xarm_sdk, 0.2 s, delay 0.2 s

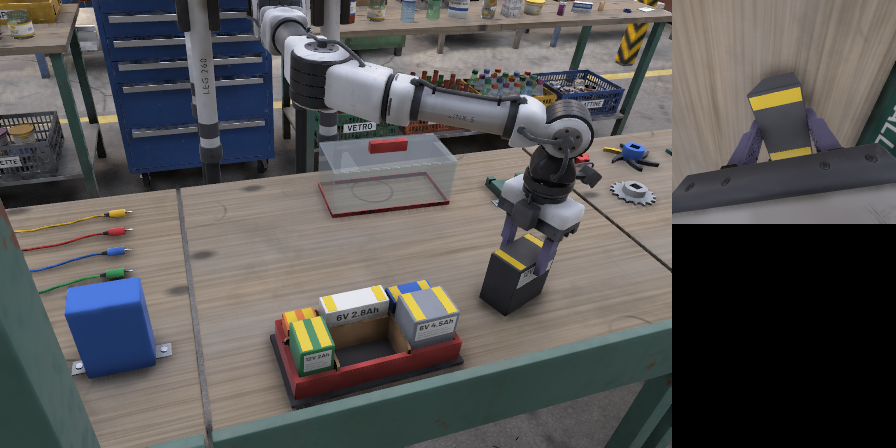R 832 263 888, 0 0 -100, 94 33 0, 56. Base. Camera 1349 -242 1413, -76 27 -59, 30 95 4
arm.set_servo_cartesian([832.5, 262.5, 888.1, -179.9, -0.2, 109.3])
arm.set_gripper_position(431)
base.move(0.0, 0.0, 0.0)

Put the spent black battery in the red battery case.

arm.set_servo_cartesian([832.3, 261.6, 903.0, -179.9, -0.2, 109.3])
arm.set_gripper_position(354)
